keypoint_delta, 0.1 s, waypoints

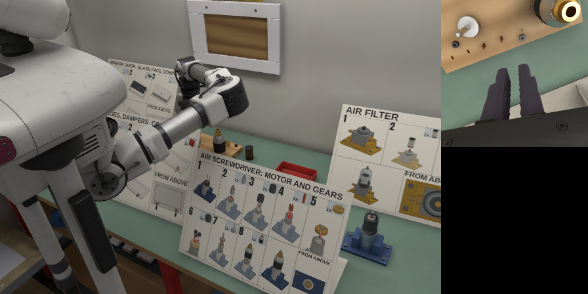R -151 675 1193, 0 100 -2, 71 -1 -70, 12. Base. Camera 1638, -5 55 84, 100 9 0

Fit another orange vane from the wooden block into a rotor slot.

R474559528497500501500501504 B500500500
